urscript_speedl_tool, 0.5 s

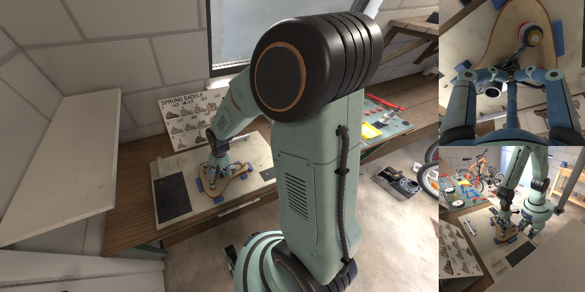R -1 615 348, 0 100 0, -82 0 57, 12, tips 0 -14 132, 13 6 133, -12 8 133. Base. Head -22 51. Camera 709, 0 77 63, 100 0 0

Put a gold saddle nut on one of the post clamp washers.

speedl(in_tool([-0.001, 0.000, -0.001, 0.00, 0.00, 0.16]), a=5)
rq_move(255)
set_thumb([0.000, 0.008, -0.002])
set_index([-0.010, -0.004, -0.006])
set_middle([0.009, -0.006, -0.006])
set_base([0.000, 0.000, 0.000])
set_head([0.00, 0.00])
